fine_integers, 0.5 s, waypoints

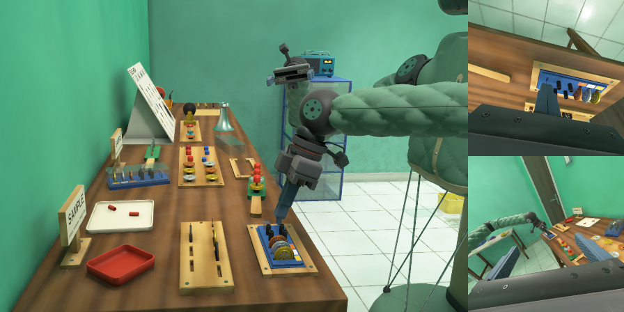R 595 -91 260, 38 92 -7, 90 -39 -19, 110. L 741 396 51, 33 -1 -94, 4 100 1, 0. Base. Camera 962 1151 383, -16 -95 -27, -99 16 2
59516,-9133,26032,-16090,-8615,-13118,11000,74064,39637,5134,591,28005,-27,0,0,0,0

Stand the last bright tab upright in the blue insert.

59506,-9130,26034,-16087,-8615,-13123,11000,74057,39703,3944,686,27980,-181,0,2,-2,0
